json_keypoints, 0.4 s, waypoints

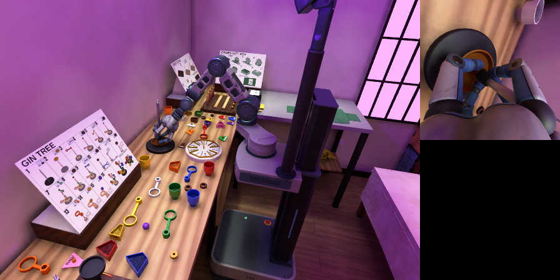R 654 -42 61, 58 35 -73, 81 -35 47, 22, tips 0 -30 156, 10 0 148, 0 10 148, -29 0 156. Base. Camera 90 1104 802, 18 -84 -51, -97 -24 4
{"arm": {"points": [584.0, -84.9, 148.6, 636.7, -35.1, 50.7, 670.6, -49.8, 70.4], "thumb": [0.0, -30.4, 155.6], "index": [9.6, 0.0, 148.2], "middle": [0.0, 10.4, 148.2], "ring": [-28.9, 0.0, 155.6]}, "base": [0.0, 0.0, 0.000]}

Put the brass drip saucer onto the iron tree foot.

{"arm": {"points": [583.2, -85.4, 145.1, 641.9, -38.4, 50.8, 663.4, -47.7, 63.2], "thumb": [0.0, -14.5, 149.8], "index": [1.7, 0.0, 143.3], "middle": [0.0, 3.4, 143.2], "ring": [-3.8, -3.0, 142.5]}, "base": [0.2, 0.0, 0.000]}
